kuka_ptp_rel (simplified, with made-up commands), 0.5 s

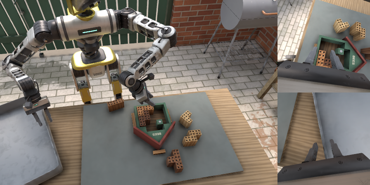R joints -16 51 10 130 -134 76 15, 382 -327 58, 50 10 -86, 19 -98 0, 40. L joints 97 27 -108 93 -104 104 145, 482 212 137, 11 56 -82, 98 -18 0, 43. Torso joints 448. Base. Camera 1018 -58 916, -60 22 -77, 33 94 2

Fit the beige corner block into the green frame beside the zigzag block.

R: PTP_REL {A1 -0.14, A2 -0.14, A3 -0.18, A4 -0.28, A5 -0.23, A6 -0.37, A7 -0.19}
R: GRIP(0.0)
